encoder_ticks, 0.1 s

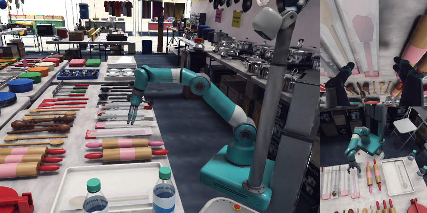R joints -25 41 52 -18 85 -136, 543 252 97, 20 22 -96, -71 70 1, 82, tips 0 -49 122, 10 48 123, -10 48 123. Torso joints 319. Camera -234 1061 599, 55 -75 -37, -80 -60 3
1765,2515,2636,1845,3013,495,82,0,-49,122,10,48,123,-10,48,123,319

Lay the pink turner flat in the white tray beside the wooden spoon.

1779,2560,2607,1861,2987,477,83,0,-49,122,10,48,123,-10,48,123,319
